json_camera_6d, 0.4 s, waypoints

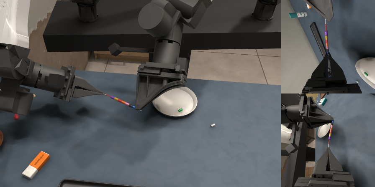R -93 -1 651, 85 23 48, -27 96 2, 0. L -4 25 611, -16 98 -13, 29 17 94, 5. Camera 525, 1 -72 -70
{"right": {"position": [-0.093, -0.001, 0.651], "rotation": [0.454, 0.152, -0.878, -0.274, 0.961, 0.025], "gripper": 0.000}, "left": {"position": [-0.004, 0.025, 0.611], "rotation": [-0.943, -0.118, 0.312, 0.290, 0.172, 0.941], "gripper": 0.005}}

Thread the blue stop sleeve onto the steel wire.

{"right": {"position": [-0.093, -0.001, 0.651], "rotation": [0.450, 0.161, -0.879, -0.279, 0.960, 0.033], "gripper": 0.000}, "left": {"position": [-0.003, 0.025, 0.611], "rotation": [-0.943, -0.115, 0.313, 0.292, 0.172, 0.941], "gripper": 0.000}}
